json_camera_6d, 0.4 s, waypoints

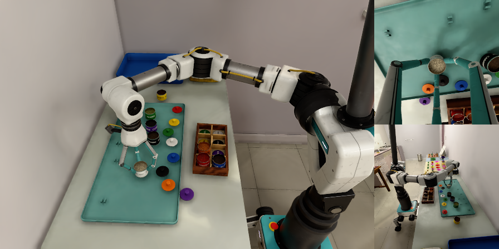R -171 153 888, 0 74 67, 67 -49 55, 42, tips 0 -26 199, 24 14 199, -25 15 199. Base. Camera 753, 0 -74 -67
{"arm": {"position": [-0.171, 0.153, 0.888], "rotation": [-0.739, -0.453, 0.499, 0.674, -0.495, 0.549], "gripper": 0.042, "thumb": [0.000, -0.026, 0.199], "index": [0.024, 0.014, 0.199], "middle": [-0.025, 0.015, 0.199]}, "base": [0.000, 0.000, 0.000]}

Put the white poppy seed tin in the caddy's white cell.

{"arm": {"position": [-0.161, 0.117, 0.864], "rotation": [-0.739, -0.453, 0.499, 0.674, -0.495, 0.549], "gripper": 0.028, "thumb": [0.000, -0.008, 0.194], "index": [0.000, 0.000, 0.191], "middle": [0.000, 0.000, 0.191]}, "base": [0.000, 0.000, 0.000]}
